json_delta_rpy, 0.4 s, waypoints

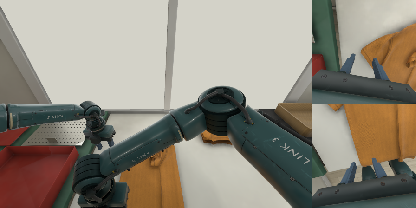R 270 125 870, 2 -5 -100, 0 -100 5, 47. L 508 223 846, 0 -7 -100, -16 -98 7, 51. Base. Head 0 35. Camera 117 0 1357, 82 0 -57, 0 -100 0

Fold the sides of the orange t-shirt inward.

{"right": {"position": {"x": -20.5, "y": 17.9, "z": -32.1}, "rotation": {"roll": -0.8, "pitch": 1.0, "yaw": 0.0}}, "left": {"position": {"x": 2.4, "y": 0.9, "z": -17.0}, "rotation": {"roll": 0.0, "pitch": 0.3, "yaw": -0.1}}, "base": {"forward": 0.2, "left": 0.0, "turn_left": 0.0}}
